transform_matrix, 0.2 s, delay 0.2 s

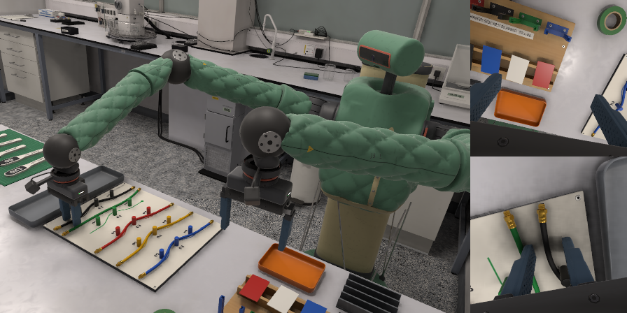R 856 -683 13, 0 0 -100, -9 -100 0, 34. L 889 -138 215, 0 0 -100, 0 -100 0, 110. Camera 1435 52 653, -82 -37 -44, -44 89 8
right matrix: 0.996 -0.092 0.000 0.856 -0.092 -0.996 0.004 -0.683 -0.001 -0.004 -1.000 0.013; gripper: 0.034
left matrix: 1.000 0.002 -0.002 0.889 0.002 -1.000 0.002 -0.138 -0.002 -0.002 -1.000 0.215; gripper: 0.110

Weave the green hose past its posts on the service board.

right matrix: 0.997 -0.079 -0.001 0.856 -0.079 -0.997 0.000 -0.682 -0.001 0.000 -1.000 0.019
left matrix: 1.000 0.001 -0.002 0.889 0.001 -1.000 0.002 -0.138 -0.002 -0.002 -1.000 0.215
